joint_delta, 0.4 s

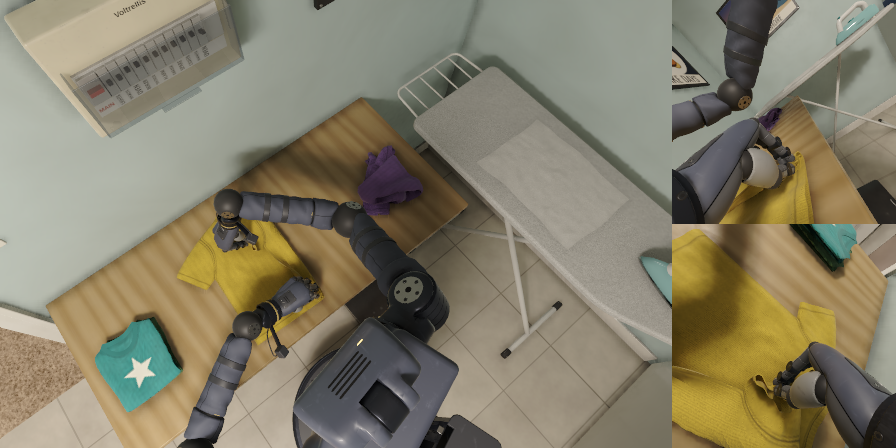R joints 54 28 -46 79 60 -95 -37, 572 -195 27, -12 -40 -91, 28 86 -42, 0, tips 16 41 125, 22 50 126, 8 51 127, -12 47 122, -27 49 109. L joints 47 16 -78 101 94 -41 -49, 314 -176 25, -15 -48 -87, 27 82 -50, 0, tips 15 -37 125, 22 -50 126, 7 -50 127, -12 -47 122, -28 -49 109. Torso joints 661. Base. Camera 100 41 1266, 21 -32 -92, -84 -55 0

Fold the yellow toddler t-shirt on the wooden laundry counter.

R503499500499500498500532t499474500i501528500m497522499r500531500l500531500 L502502500504499499504532t500521500i499473500m497474499r498467501l500469500 B500500500
